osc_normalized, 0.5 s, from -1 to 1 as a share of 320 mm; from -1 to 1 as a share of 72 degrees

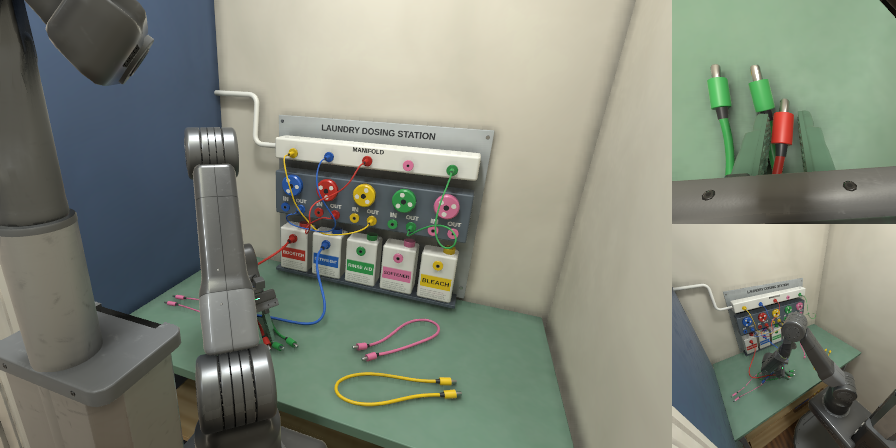R 382 136 23, -29 -48 -83, -85 53 -1, 23. Base. Camera -345 -300 663, 89 31 -35, 34 -94 4

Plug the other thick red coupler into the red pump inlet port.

[0.008, 0.003, 0.004, 0.010, -0.003, -0.005, 0.58, 0.000, 0.000, 0.000]
